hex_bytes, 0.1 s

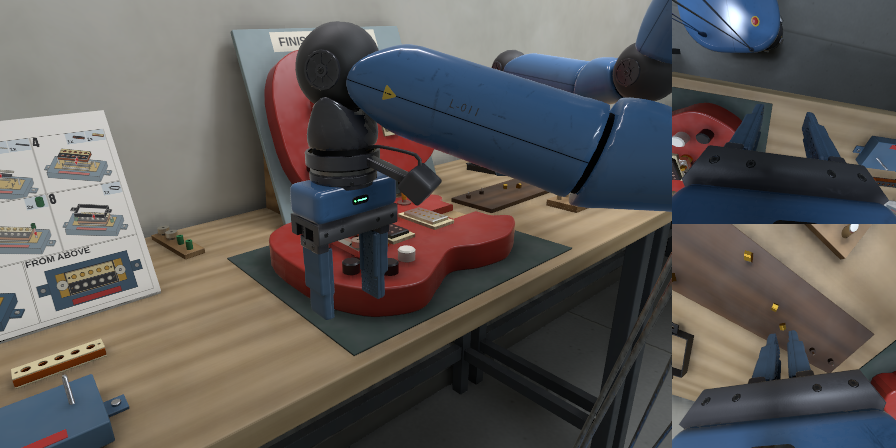R 373 283 1079, 0 100 -1, -19 -1 -98, 16. L 1 240 439, 0 100 0, -81 0 -58, 55. Base. Camera 340, -2 35 94, 100 5 0

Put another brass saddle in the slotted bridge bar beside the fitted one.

7FF7FE85E800800800D5A80080080080080080069A800800800
